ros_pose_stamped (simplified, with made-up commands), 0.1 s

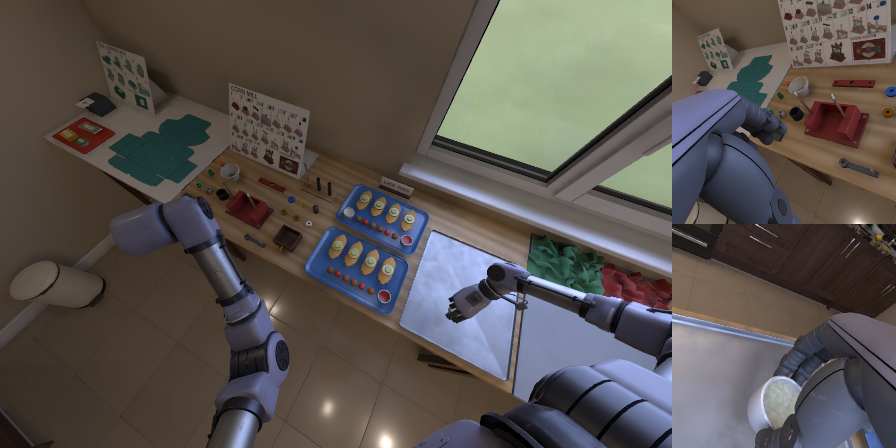R 137 -461 79, 0 0 -100, -13 99 0, 44, tips 15 15 124, 23 74 125, 5 74 125, -12 41 59, -27 38 54. L 608 166 390, 0 0 -100, -100 0 0, 96, tips 15 12 123, 26 -105 124, 5 -106 125, -16 -106 122, -40 -102 103. Base. Camera 219 -28 913, 44 -20 -88, -42 -91 0
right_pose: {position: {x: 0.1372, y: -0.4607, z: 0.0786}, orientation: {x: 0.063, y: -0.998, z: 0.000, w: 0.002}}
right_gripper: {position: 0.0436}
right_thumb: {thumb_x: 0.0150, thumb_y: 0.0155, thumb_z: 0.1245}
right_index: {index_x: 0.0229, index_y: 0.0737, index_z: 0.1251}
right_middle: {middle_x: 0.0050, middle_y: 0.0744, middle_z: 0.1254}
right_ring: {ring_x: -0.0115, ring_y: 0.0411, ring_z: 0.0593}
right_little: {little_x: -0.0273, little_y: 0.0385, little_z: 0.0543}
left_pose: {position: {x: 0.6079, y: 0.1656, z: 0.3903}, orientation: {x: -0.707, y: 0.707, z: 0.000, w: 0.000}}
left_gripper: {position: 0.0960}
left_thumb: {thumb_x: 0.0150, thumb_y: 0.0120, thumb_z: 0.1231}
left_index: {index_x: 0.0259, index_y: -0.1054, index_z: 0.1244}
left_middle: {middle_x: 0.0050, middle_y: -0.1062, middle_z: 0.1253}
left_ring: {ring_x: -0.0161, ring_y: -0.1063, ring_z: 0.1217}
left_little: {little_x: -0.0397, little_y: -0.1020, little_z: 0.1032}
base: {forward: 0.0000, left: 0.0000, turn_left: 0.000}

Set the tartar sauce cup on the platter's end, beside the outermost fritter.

right_pose: {position: {x: 0.1770, y: -0.4230, z: 0.0786}, orientation: {x: 0.062, y: -0.998, z: 0.000, w: 0.000}}
right_gripper: {position: 0.0291}
right_thumb: {thumb_x: 0.0152, thumb_y: 0.0218, thumb_z: 0.1236}
right_index: {index_x: 0.0229, index_y: 0.0709, index_z: 0.1246}
right_middle: {middle_x: 0.0050, middle_y: 0.0704, middle_z: 0.1244}
right_ring: {ring_x: -0.0114, ring_y: 0.0411, ring_z: 0.0592}
right_little: {little_x: -0.0271, little_y: 0.0386, little_z: 0.0542}
